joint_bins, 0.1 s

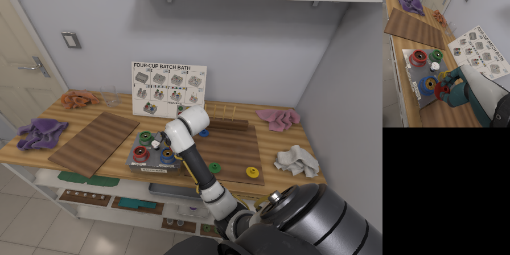R joints 11 10 123 7 -97 8, 448 -270 165, 0 0 -100, 100 -7 0, 11, tips 15 33 124, 24 58 125, 6 60 124, -10 41 56, -22 41 51. Torso joints 450. Base. Head -37 45. Camera 56 -52 695, 57 -43 -70, -60 -80 0

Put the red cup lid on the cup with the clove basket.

135 121 119 131 129 113 0 128 128 128 128 128 128 128 128 128 128 128 128 128 128 128 128 128 128 128 128 128
